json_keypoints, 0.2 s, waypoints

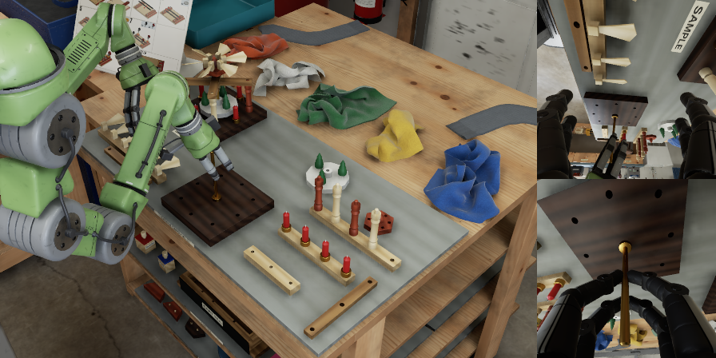R 488 -92 982, 37 -11 -92, 26 96 -1, 1, tips 19 -10 145, 18 7 145, -18 5 145, -18 -5 145. L 490 143 1008, 4 -50 -87, 100 9 0, 126, tips 18 74 147, 18 -74 147, -18 -74 147, -18 74 147. Base. Camera -177 -999 1885, 51 57 -64, 73 -68 -2
{"right": {"points": [444.1, -78.8, 1092.9, 485.1, -101.7, 982.0, 490.7, -81.5, 981.8], "thumb": [19.2, -9.6, 145.3], "index": [18.4, 7.4, 145.5], "middle": [-18.4, 4.6, 145.0], "ring": [-18.4, -4.9, 144.7]}, "left": {"points": [484.5, 203.0, 1111.9, 562.6, 149.5, 1008.1, 417.1, 136.9, 1007.9], "thumb": [18.4, 73.9, 146.6], "index": [18.4, -74.1, 146.5], "middle": [-18.4, -74.1, 146.5], "ring": [-18.4, 74.0, 146.6]}, "base": [0.0, 0.0, 0.000]}

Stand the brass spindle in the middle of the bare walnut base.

{"right": {"points": [444.1, -79.0, 1092.8, 485.1, -101.5, 981.8, 490.3, -82.2, 981.7], "thumb": [19.1, -4.1, 142.8], "index": [18.9, -1.6, 141.5], "middle": [-18.4, -3.9, 141.0], "ring": [-18.4, 3.6, 140.8]}, "left": {"points": [484.9, 203.0, 1111.7, 562.9, 149.5, 1007.9, 417.4, 136.9, 1007.8], "thumb": [18.4, 74.0, 146.6], "ring": [-18.4, 74.1, 146.5]}, "base": [0.1, 0.0, 0.000]}
